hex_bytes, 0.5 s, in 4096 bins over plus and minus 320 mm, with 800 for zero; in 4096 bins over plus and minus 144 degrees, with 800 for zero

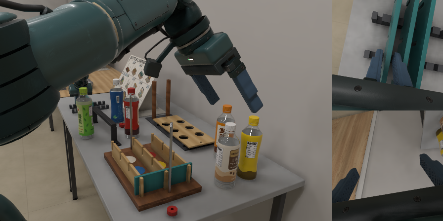R 120 145 475, 57 82 8, -40 19 90, 110. L -452 465 1417, -23 87 44, 89 0 46, 19. Base. Camera 1262, 1 33 94, 100 -2 0

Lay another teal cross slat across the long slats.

8008008008008008000007FC803808800800800FC7800800800
